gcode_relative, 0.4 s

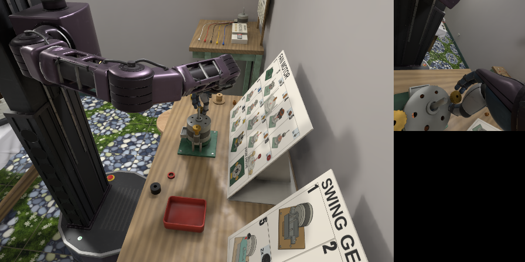R 473 -30 112, -1 0 -100, -61 79 1, 30, tips 13 18 105, 20 61 106, 5 61 105, -8 34 55, -18 33 50. Base. Camera 542 -719 578, -9 77 -63, 99 12 0

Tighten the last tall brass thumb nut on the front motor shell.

G91 G1 X-0.2 Y-0.4 Z0.1 A0.0 B0.0 C0.0 S23.4
M100 (thumb) 0.1 4.8 0.0
M100 (index) 0.0 -6.8 0.0
M100 (middle) 0.0 -4.9 0.0
